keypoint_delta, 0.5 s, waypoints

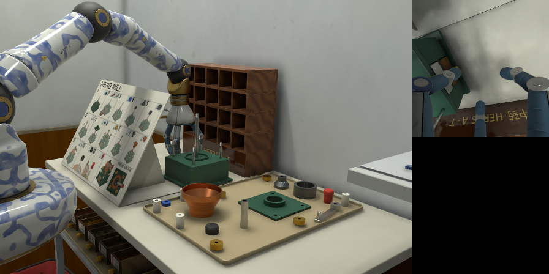R -70 346 1236, 4 100 -5, 17 4 98, 75, tips 0 -45 147, 39 23 146, -40 23 147. Base. Camera 1219, 0 23 97, 100 -1 0

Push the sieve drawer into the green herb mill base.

R498483504504500524492498477t500513500i489494500m511493500 B500500500
